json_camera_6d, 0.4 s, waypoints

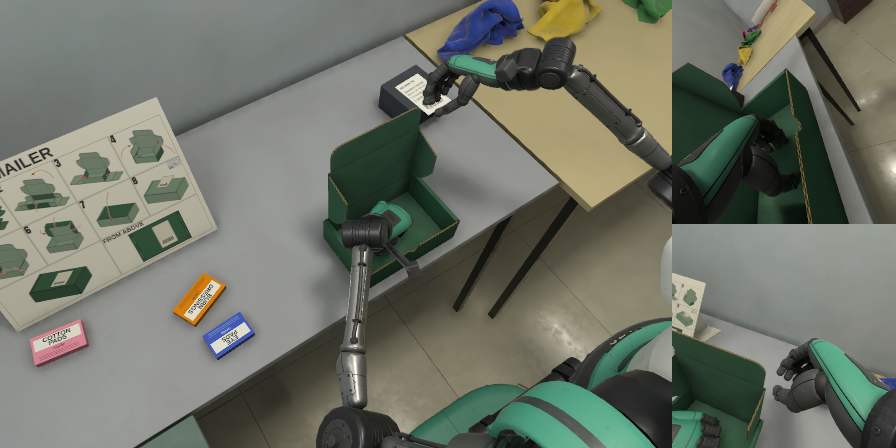R 185 -221 981, -48 57 67, -55 -79 27, 15, tips 15 33 124, 21 63 125, 4 63 125, -13 64 122, -27 66 110. L 110 36 1105, -10 40 91, -66 66 -36, 47, tips 15 -16 125, 21 -78 125, 4 -78 125, -12 -78 121, -27 -80 110. Base. Camera 1777, 2 -52 -85
{"right": {"position": [0.185, -0.221, 0.981], "rotation": [-0.683, 0.244, -0.688, -0.554, -0.787, 0.271], "gripper": 0.015, "thumb": [0.015, 0.033, 0.124], "index": [0.021, 0.063, 0.125], "middle": [0.004, 0.063, 0.125], "ring": [-0.013, 0.064, 0.122], "little": [-0.027, 0.066, 0.110]}, "left": {"position": [0.110, 0.036, 1.105], "rotation": [0.744, 0.638, -0.201, -0.662, 0.659, -0.357], "gripper": 0.047, "thumb": [0.015, -0.016, 0.125], "index": [0.021, -0.078, 0.125], "middle": [0.004, -0.078, 0.125], "ring": [-0.012, -0.078, 0.121], "little": [-0.027, -0.080, 0.110]}, "base": [0.000, 0.000, 0.000]}

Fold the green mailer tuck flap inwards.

{"right": {"position": [0.155, -0.211, 0.969], "rotation": [-0.712, 0.370, -0.597, -0.588, -0.779, 0.219], "gripper": 0.018, "thumb": [0.015, 0.030, 0.125], "index": [0.021, 0.064, 0.126], "middle": [0.004, 0.063, 0.125], "ring": [-0.013, 0.065, 0.121], "little": [-0.027, 0.066, 0.110]}, "left": {"position": [0.109, 0.046, 1.120], "rotation": [0.745, 0.633, -0.213, -0.664, 0.668, -0.338], "gripper": 0.045, "thumb": [0.018, -0.018, 0.125], "index": [0.021, -0.078, 0.125], "middle": [0.004, -0.078, 0.125], "ring": [-0.012, -0.078, 0.121], "little": [-0.027, -0.080, 0.110]}, "base": [0.000, 0.000, 0.000]}
